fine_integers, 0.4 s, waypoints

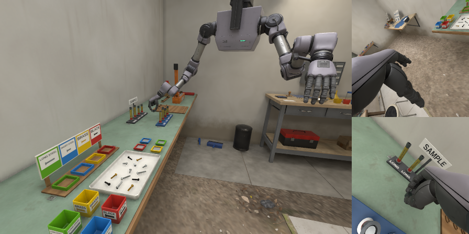R 303 -555 77, -1 0 -100, 45 -89 -1, 12, tips 15 33 124, 22 59 126, 5 60 125, -12 43 56, -28 40 51. L 592 425 353, 0 0 -100, -100 0 0, 96, tips 15 12 123, 26 -105 124, 5 -106 125, -16 -106 122, -40 -102 103. Base. Camera 1376 327 464, -81 -50 -31, -53 85 2
30281,-55454,7675,-30547,-7199,207,1170,1513,3284,12418,2151,5923,12560,500,5985,12533,-1178,4291,5569,-2768,3986,5094,59202,42465,35297,22203,-22206,5,9600,1503,1200,12308,2592,-10543,12443,500,-10620,12530,-1612,-10634,12168,-3972,-10203,10318,0,0,0

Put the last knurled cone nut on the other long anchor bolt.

31544,-53312,9347,-27703,-14775,-31,0,1610,3765,12322,2150,5500,12443,500,5789,12438,-1177,4191,5738,-2768,3986,5194,59230,42495,35333,22213,-22213,4,9600,1500,1195,12310,2592,-10540,12445,500,-10616,12531,-1612,-10633,12168,-3972,-10201,10319,-5,-6,1
